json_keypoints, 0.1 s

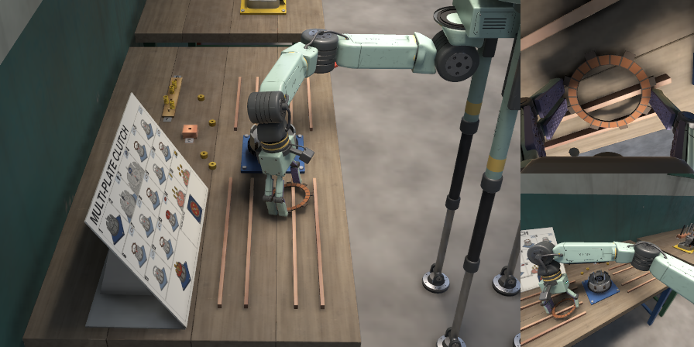R 660 386 17, -19 0 -98, -39 -92 8, 102. Base. Camera 689 1672 1052, 2 -80 -60, -100 -2 -1
{"arm": {"points": [683.6, 385.5, 134.5, 684.4, 442.0, 12.2, 636.3, 329.7, 21.4]}, "base": [0.0, 0.0, 0.000]}

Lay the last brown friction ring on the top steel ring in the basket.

{"arm": {"points": [683.5, 384.9, 143.6, 682.6, 437.6, 21.9, 638.2, 334.1, 29.8]}, "base": [0.2, 0.0, 0.000]}
